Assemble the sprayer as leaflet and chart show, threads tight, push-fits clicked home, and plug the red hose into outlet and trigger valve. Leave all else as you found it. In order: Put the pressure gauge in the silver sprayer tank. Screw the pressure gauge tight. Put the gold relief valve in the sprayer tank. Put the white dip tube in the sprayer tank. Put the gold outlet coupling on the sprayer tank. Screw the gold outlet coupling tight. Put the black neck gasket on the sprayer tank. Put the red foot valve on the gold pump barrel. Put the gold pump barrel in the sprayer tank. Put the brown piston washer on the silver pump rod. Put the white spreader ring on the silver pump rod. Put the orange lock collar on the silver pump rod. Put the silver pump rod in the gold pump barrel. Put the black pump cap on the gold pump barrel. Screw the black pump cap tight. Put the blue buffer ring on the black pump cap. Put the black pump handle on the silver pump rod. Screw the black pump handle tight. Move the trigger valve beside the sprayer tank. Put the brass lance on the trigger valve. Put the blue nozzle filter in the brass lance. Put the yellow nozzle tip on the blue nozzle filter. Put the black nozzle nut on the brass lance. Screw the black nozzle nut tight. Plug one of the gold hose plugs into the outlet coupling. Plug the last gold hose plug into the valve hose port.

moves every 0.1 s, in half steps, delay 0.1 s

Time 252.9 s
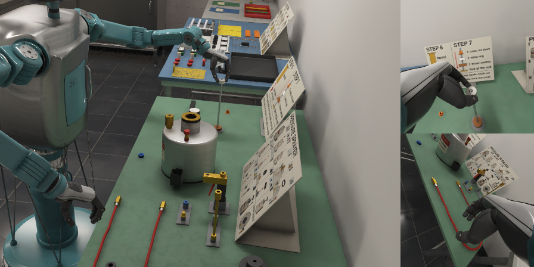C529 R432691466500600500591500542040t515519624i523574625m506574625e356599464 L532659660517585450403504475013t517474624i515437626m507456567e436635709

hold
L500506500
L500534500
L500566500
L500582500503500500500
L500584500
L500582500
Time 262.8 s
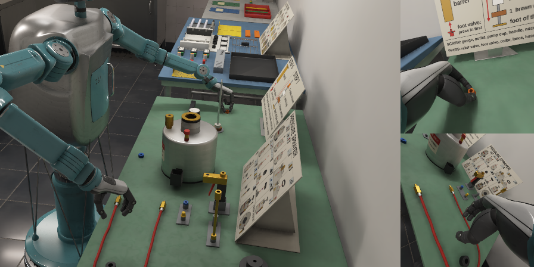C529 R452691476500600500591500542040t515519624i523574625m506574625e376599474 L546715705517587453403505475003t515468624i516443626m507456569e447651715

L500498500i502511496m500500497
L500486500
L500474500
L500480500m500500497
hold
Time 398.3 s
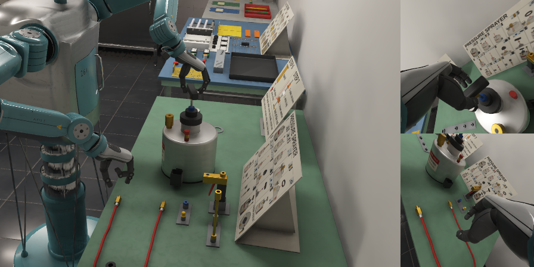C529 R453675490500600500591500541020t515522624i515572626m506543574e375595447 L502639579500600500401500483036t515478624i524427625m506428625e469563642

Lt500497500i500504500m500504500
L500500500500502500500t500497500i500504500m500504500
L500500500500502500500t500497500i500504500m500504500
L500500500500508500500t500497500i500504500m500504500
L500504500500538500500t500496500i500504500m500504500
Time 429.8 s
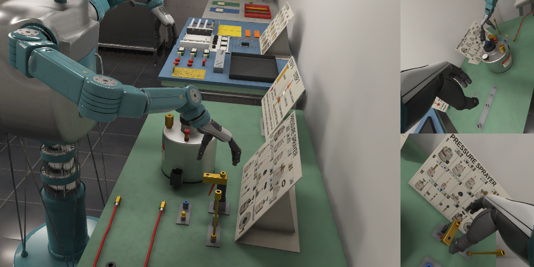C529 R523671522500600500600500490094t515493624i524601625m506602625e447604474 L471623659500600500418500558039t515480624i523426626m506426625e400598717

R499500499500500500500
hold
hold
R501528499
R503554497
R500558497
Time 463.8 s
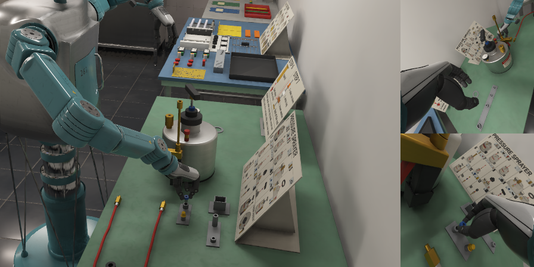C529 R501706518504600501597496525004t515533625i516559626m507544566e436617467 L471623659500600500418500558039t515480624i523426626m506426625e400598717

hold
R499474501
R500430500
R500398500e494434475
R500388500e491426475
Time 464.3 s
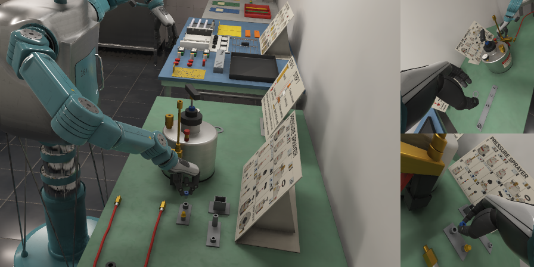C529 R501699518504600501597495525004t515533625i516559626m507545564e435613464 L471623659500600500418500558039t515480624i523426626m506426625e400599717

R500386500e487434479
R500386500e484438482
R499388501e484438485
R499388501e484440488
R500388500e484444491
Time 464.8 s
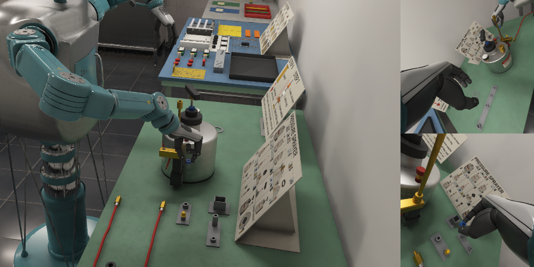C529 R501668518505600501597495525004t515533625i516559626m507545564e432595459 L471623659500600500418500558039t515480624i523426626m506426625e400598717

R500388500e483450492
R499388501e484452496
R499390507e489450503
R494408524497500500500
R488436554
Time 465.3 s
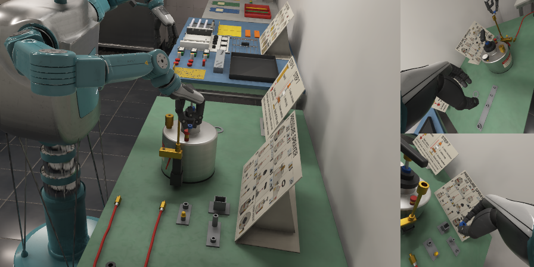C529 R501638519505600501597495525004t515533625i516559626m507545564e427582457 L471623659500600500418500558039t515480624i523426626m506426625e400598717

R481458581497500500500
R476470598497500500500
R473484601496500499500e558466560
R476498593496500499500e554468562
R485504566
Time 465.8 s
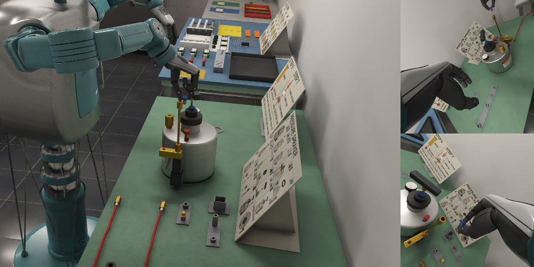C529 R495627540505600498597496525004t515533625i516559626m507545564e438572468 L471623659500600500418500558039t515480624i523426626m506426625e400599717

R494502530
R497502506
hold
hold
R496506499
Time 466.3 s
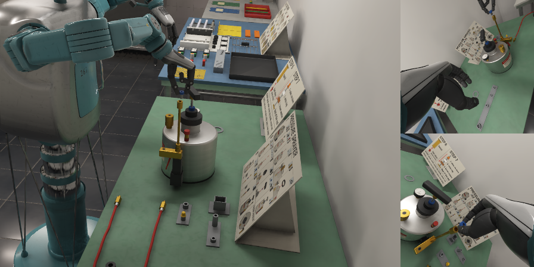C529 R493627548505600497597496525004t515533625i516559626m507545564e443570474 L471623659500600500418500558039t515480624i523426626m506426625e400598717

R491512497501500499500
R494510497
R499504499
hold
hold
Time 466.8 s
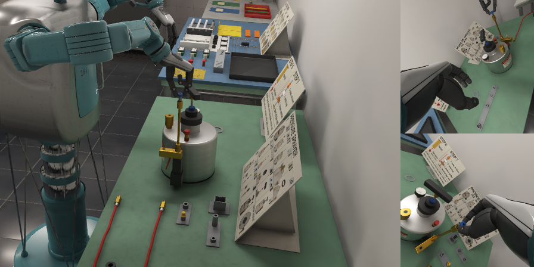C529 R492629548506600498597495525004t515533625i516559626m507545564e443571473 L471623659500600500418500558039t515480624i523426626m506426625e400598717

hold
R500500500498500496500
R500500500498500490500
hold
hold
hold
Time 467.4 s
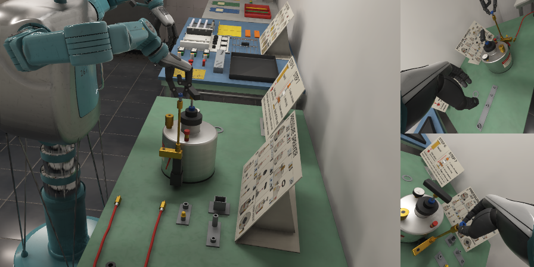C529 R492629548510599497596491525004t515533625i516559626m507545564e443571473 L471623659500600500418500558039t515480624i523426626m506426625e400598717

R501504501500500503500
R501508501500500506500
R500512500502500504500
R500512500
R500512500
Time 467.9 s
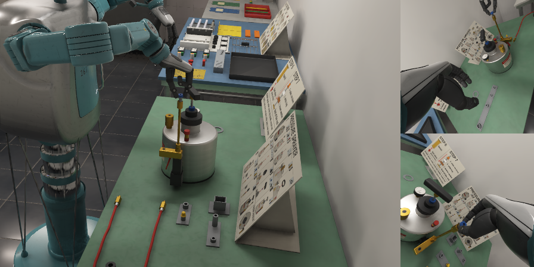C529 R492630548508600498597493525004t515533625i516559626m507545564e443572473 L471623659500600500418500558039t515480624i523426626m506426625e400598717

hold
R500500500t499508498
hold
hold
hold
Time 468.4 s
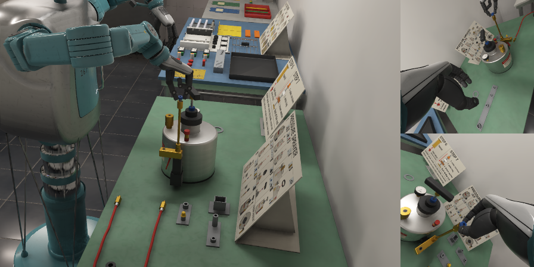C529 R492632548508600498597493525004t514533625i516559626m507545564e443573473 L471623659500600500418500558039t515480624i523426626m506426625e400598717

R501508501493500499500
R501514501489500498500
R501512501t502508498
R500504500497500500500
hold
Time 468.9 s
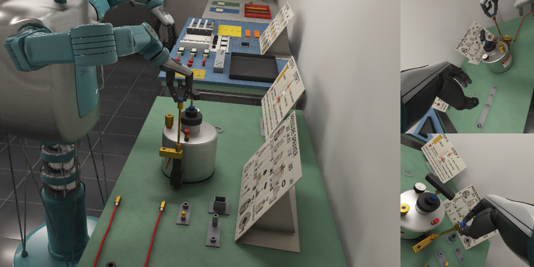C529 R493634548509599493596493526004t514533625i516559626m507545564e445573475 L471623659500600500418500558039t515480624i523426626m506426625e400598717

hold
Rt501506498i501494498
Rt500502499i500498499
Rt500499500i500501500
Rt500499500i500501500
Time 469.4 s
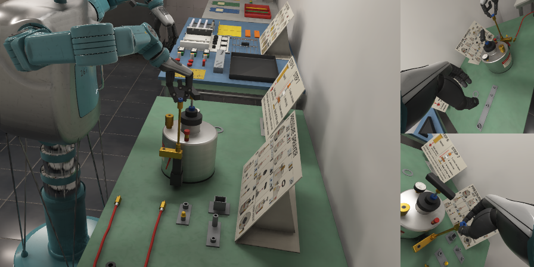C529 R492634548508599492596494526005t515532625i516559626m507545564e445573476 L471623659500600500418500558039t515480624i523426626m506426625e400598717

Rt500498500i500502500
Rt500498500i500503500
Rt500495500i499506500m500500502
Rt500495500i499507500m500499505
Rm500500504
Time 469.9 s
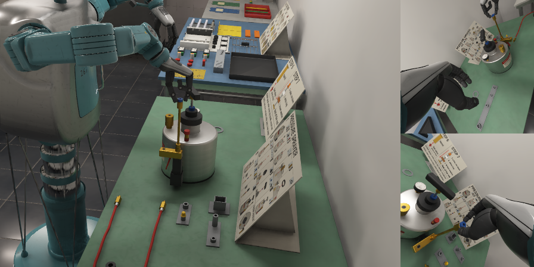C529 R492634548508599492596494526010t514529625i515563626m507545565e445573475 L471623659500600500418500558039t515480624i523426626m506426625e400598717

Rt501499499i500502499m500499506
Rm500499505
hold
R500498500
R500480500m500500502
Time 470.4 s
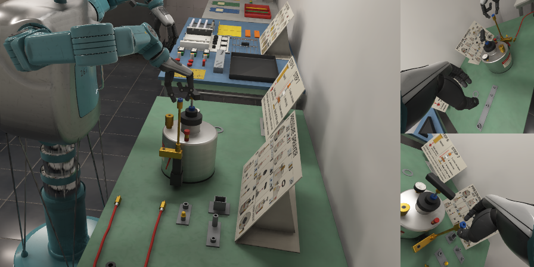C529 R492634548508599492596494526014t515526624i515568625m507543573e445573475 L471623659500600500418500558039t515480624i523426626m506426625e400598717

R500464500
R500470500
hold
hold
hold
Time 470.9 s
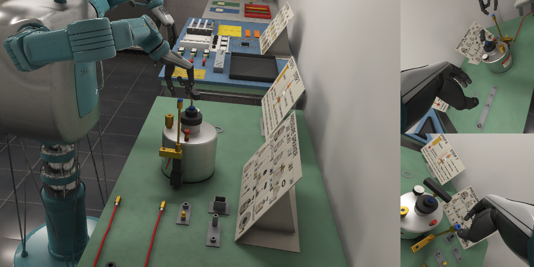C529 R492628548508599493596494526014t515526624i515568625m507543574e444570475 L471623659500600500418500558039t515480624i523426626m506426625e400598717

R506522459501500501500i500499500e476514467
R513542416504500501500t500508498i501492498m500500498e453534439
R517550398506500503500t500501500i500498500m499500500e440546427
R517550398506500503500t500509498i501492498m500500498e439546437
R517550400506500503500t500497501i500503501m500500501e437544444
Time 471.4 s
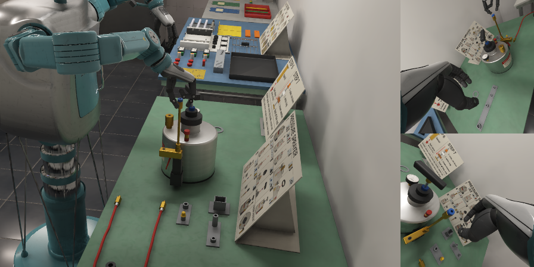C529 R495635534507600495597494525008t515530623i516563624m507543573e436576465 L471623658500600500418500558039t515480624i523426626m506426625e400599717

R515550402506500503500t500502500i500497500m500501500e439538454
R514552403506500503500t500495502i499505502m500500501e447530463
R514556412504500501500t500497501i499503501
R512564435504500501500m500500501
R507574460
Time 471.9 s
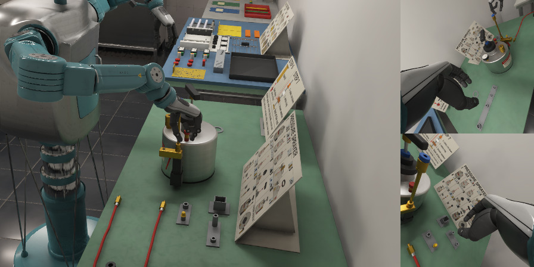C529 R499649509505600500597495525011t515529624i515565626m507543574e421586453 L471623659500600500418500558039t515480624i523426626m506426625e400599717

R502584483
R501588496
R500592500
R500592500e523538513
R500590500e522540515
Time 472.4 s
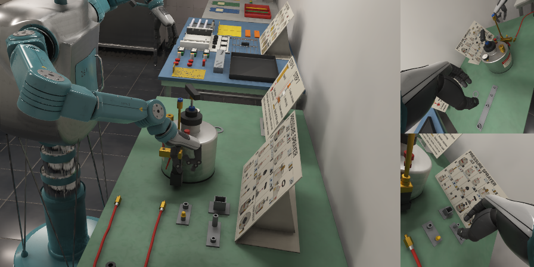C529 R500672503504600501597496525012t515528624i515566626m507543574e423595454 L471623659500600500418500558039t515480624i523426626m506426625e400599717

R500590500e519546515
R500592500e517554516
R500584500e512554517
R500552500e506534511
R500518500e502512504
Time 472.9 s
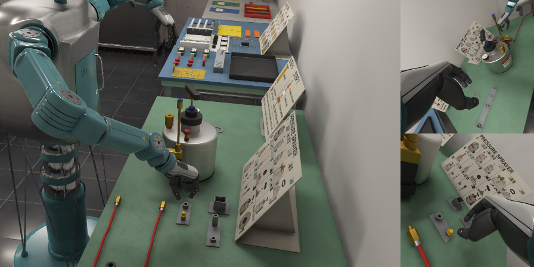C529 R500696503504600501597496526013t515528624i515566626m507543574e428608458 L471623659500600500418500558039t515480624i523426626m506426625e400599717

Re500502500
R500500500
R500504500
R499526499
R499548499
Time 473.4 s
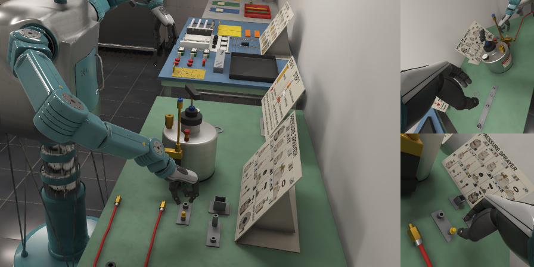C529 R500699503504600501597496525012t515528624i515566626m507543574e429610459 L471623659500600500418500558039t515480624i523426626m506426625e400599717

R500552500
R500542500
R499524501
hold
R500500500
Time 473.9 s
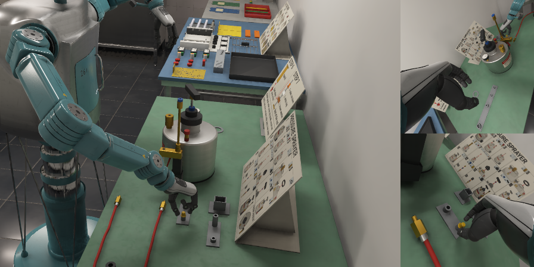C529 R500709503504600501597496525012t515528624i515566626m507543574e429617462 L471623659500600500418500558039t515480624i523426626m506426625e400599717

hold
Rt500503500i500496500
Rt500505500i501494500
Rt500505500i501493500
Rt500504500i501493500
Rt500504500i501494500
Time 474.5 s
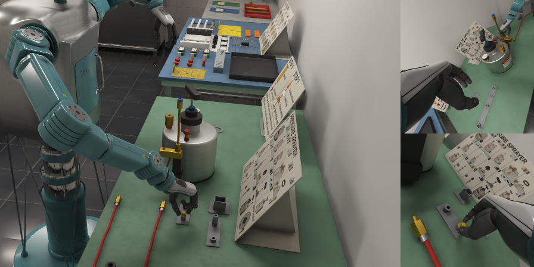C529 R500709503504600501597496525005t515532624i516560626m506543574e429617462 L471623659500600500418500558039t515480624i523426626m506426625e400599717

Rt500504500i501493500
Rt500501500i500496499
Rt500505498i500493497m500500498
Rt501506498i501492496m500500497
Rt501508497i501495497m500500497
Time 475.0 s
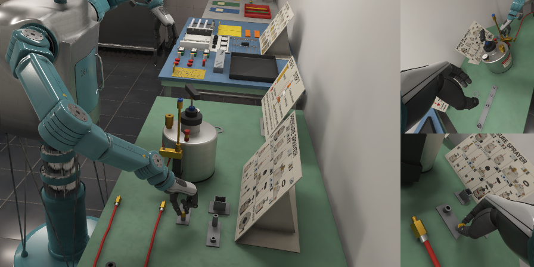C529 R500709504505600501597495525002t515532625i516555626m506544573e429617462 L471623659500600500418500558039t515480624i523426626m506426625e400599717

R499502499m500500497
Rt501507498m500500497
Rt500506499i501493498m500500497
R500498500
R500486500m500500497
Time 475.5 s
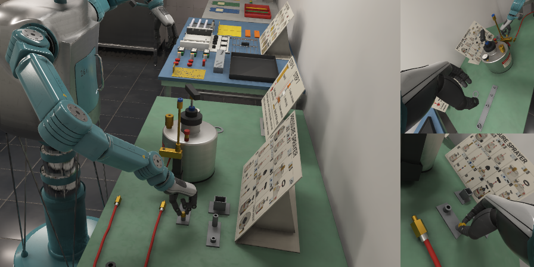C529 R500710503504600501597496525001t515534624i516557626m507544569e429617462 L471623659500600500418500558039t515480624i523426626m506426625e400599717

R500476500
R500482500
R500494500t501506498m500501498
hold
hold
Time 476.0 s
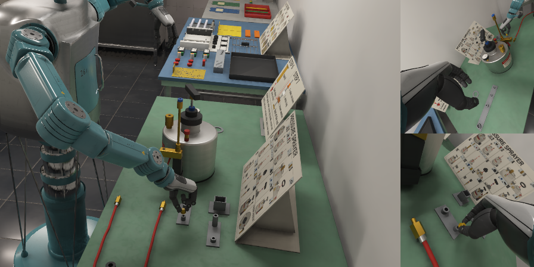C529 R500706503504600501597496525002t515534624i516556626m507544566e429615461 L471623659500600500418500558039t515480624i523426626m506426625e400599717

R501454501e501464490
R501408501
R500388500
R497390500
R499390499
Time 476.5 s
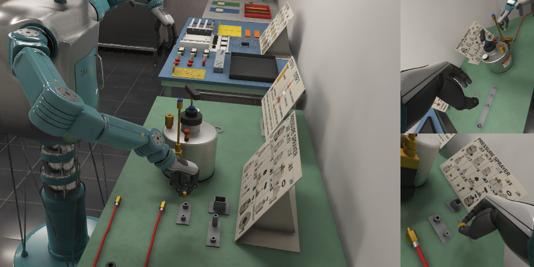C529 R500688503505600501597495525002t515534624i516556626m507545565e427605457 L471623659500600500418500558039t515480624i523426626m506426625e400598717

R500390500e478440485
R499390501e480442489
R499390501
R500390500
R500392503
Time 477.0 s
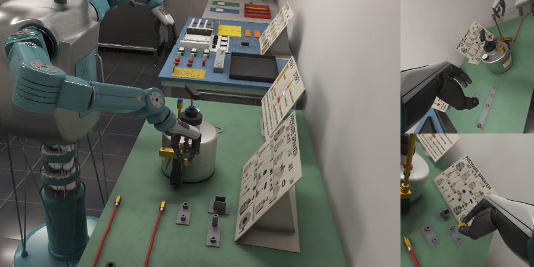C529 R500658503505600501597495525002t515534624i516556626m507545565e421590453 L471623659500600500418500558039t515480624i523426626m506426625e400599717

R498402517
R497414535499500501500
R493434562497500503500e529462519
R489452585497500506500e548458531
R486462599496500504500e558456541
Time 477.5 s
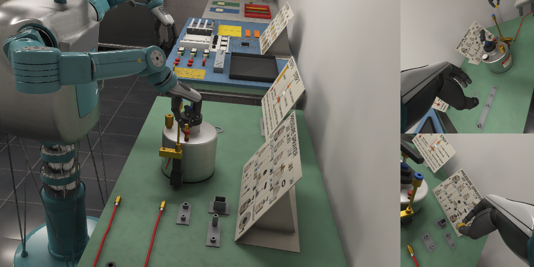C529 R498636513503600500597497525002t515534624i516556626m507545565e421581454 L471623659500600500418500558039t515480624i523426626m506426625e400599717

R485466604496500504500e562456550
R485466604496500504500e563454559
R486468602499500504500e559454566
R489478594499500504500e553464563
R488492577e544476558
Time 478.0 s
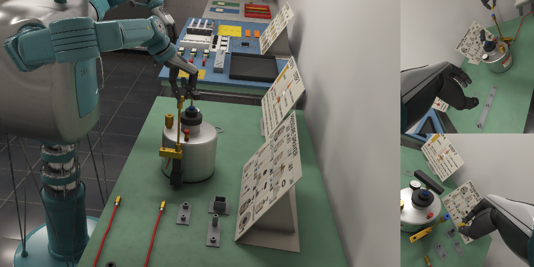C529 R494627540499600497597501525002t515534624i516556626m507545565e437569468 L471623659500600500418500558039t515480624i523426626m506426625e400598717

R493498545499500501500e527488536
hold
hold
hold
R500506500501500501500
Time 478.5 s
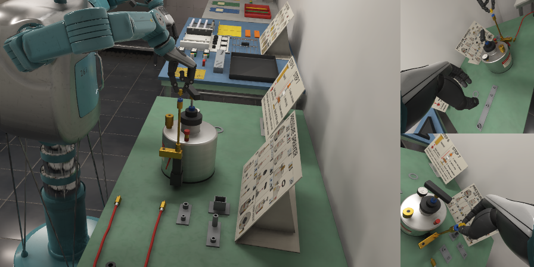C529 R493626548498600496597503525002t515534624i516556626m507545565e443565476 L471623659500600500418500558039t515480624i523426626m506426625e400598717

R503512500
R501510499
R500504500499500501500
hold
R500500500
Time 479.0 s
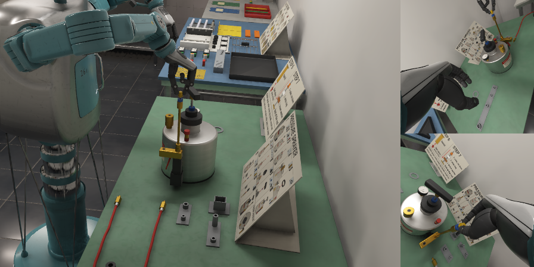C529 R493628548497600496597504525002t515534624i516556626m507545565e443566476 L471623659500600500418500558039t515480624i523426626m506426625e400599717

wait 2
R500504500
R501508501499500501500
R500510500
R500510500
hold
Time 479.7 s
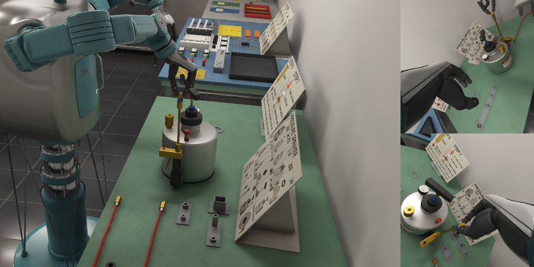C529 R493629548496600495597505525002t515534624i516556626m507545565e444567477 L471623659500600500418500558039t515480624i523426626m506426625e400599717

R500502500
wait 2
Rt501503499i501497499
Rt500499500i500499500
Ri500501500
Rt500499500i500502500
Rt500498500i500502500
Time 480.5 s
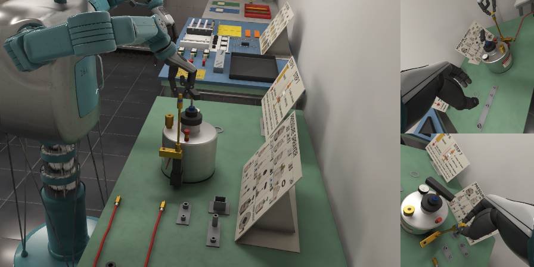C529 R493630548496600495597505525004t515532624i516557626m507545565e444567477 L471623659500600500418500558039t515480624i523426626m506426625e400599717

Rt500497500i499503500
Rt500495500i499508499m500499503
Rt500497500i499507499m500499505
Rt500499500m500501504
Rm500501504
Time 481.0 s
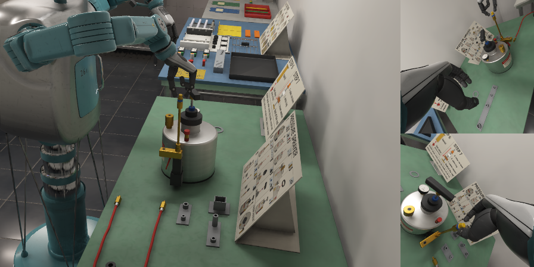C529 R493630548496600495597505525012t515528624i515565625m507544569e444567477 L471623659500600500418500558039t515480624i523426626m506426625e400599717

R500490500m500500502
R500470500m499500502
R500464500i500499500m499500502
R500478500
hold
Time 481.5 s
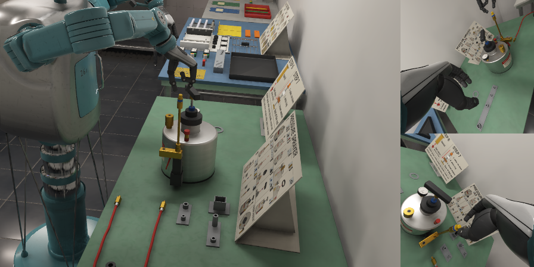C529 R493625548496600495597505525012t515528624i515566625m506544572e443565477 L471623659500600500418500558039t515480624i523426626m506426625e400598717

Rm500500501
Rm500499501
R500488500
R500464500m500499501
R500460500m500500501
R499478501
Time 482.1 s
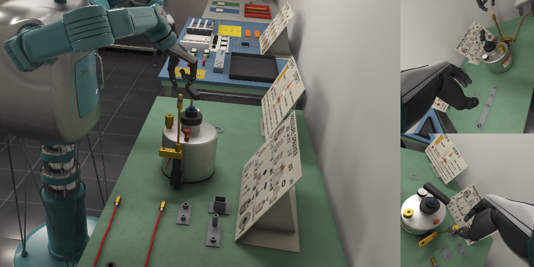C529 R493621548496600495597505525011t515528624i515565625m506543574e442564477 L471623659500600500418500558039t515480624i523426626m506426625e400599717

hold
hold
B500501500
B500509500
B499523500
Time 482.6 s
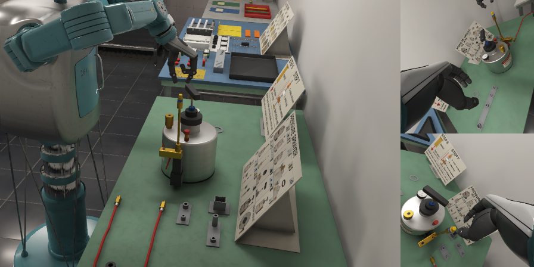C529 R493618548496600495597505525011t515528624i515565625m506543574e442563477 L471623659500600500418500558039t515480624i523426626m506426625e400599717

R500500506499500501500 B498537500
R500498508 B497548500
B497553500
B497553500
B497548500
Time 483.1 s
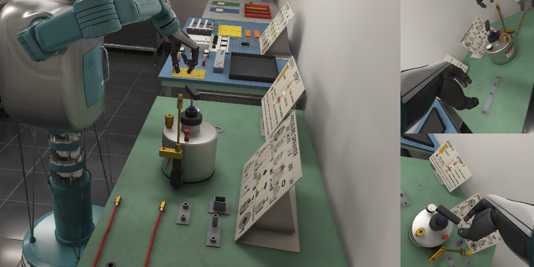C529 R494618572496600495597506525011t515528624i515565625m506543574e443563498 L472623683500600500418500558039t515480624i523426626m506426625e401598738

B498539500
B499525500
B499510500
hold
hold
